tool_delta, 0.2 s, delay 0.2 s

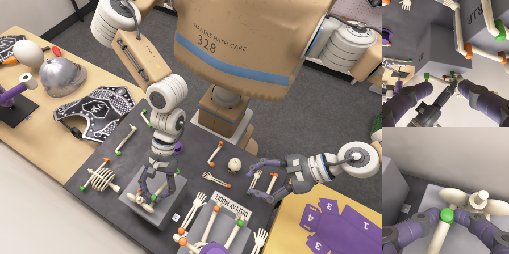R -102 643 153, -19 76 -62, -95 0 30, 10, tips 0 -12 145, 0 15 146. L 160 580 174, -76 65 0, 1 0 -100, 27, tips 0 22 146, 0 -22 147. Base. Camera 832, 0 86 51, 100 0 0

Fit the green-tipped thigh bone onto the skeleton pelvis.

R494502506507500494490t500512495i500483492 L500500500500500500501t500500500i500499500 B500500500
